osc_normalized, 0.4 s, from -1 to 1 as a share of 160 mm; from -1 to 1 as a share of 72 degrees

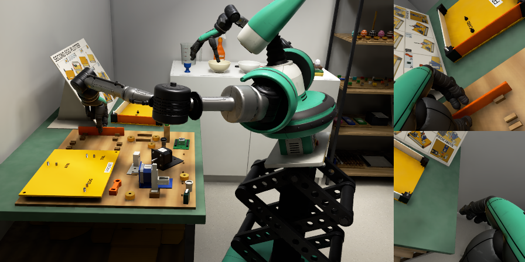R 462 -258 1051, 0 0 -100, 99 10 0, 96, tips 15 -12 123, 21 106 124, 4 106 125, -13 107 122, -28 104 102. L 623 287 888, 0 0 -100, -41 91 0, 16, tips 15 -31 124, 23 -62 126, 7 -62 125, -10 -40 66, -21 -39 60. Base. Camera -142 1264 1378, 35 -85 -38, -92 -40 3

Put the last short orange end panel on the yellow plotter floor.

[0.000, 0.000, 0.000, 0.000, 0.000, 0.000, -1.00, 0.000, 0.000, 0.000, 0.000, 0.000, 0.000, 0.000, 0.000, 0.000, 0.000, 0.000, 0.000, 0.000, 0.000, 0.000, 0.001, 0.001, -0.004, 0.000, 0.000, 0.000, 0.90, 0.000, -0.032, 0.000, 0.000, 0.048, -0.006, 0.000, 0.026, 0.000, 0.000, 0.000, 0.000, 0.000, 0.000, 0.000, 0.000, 0.000, 0.000]
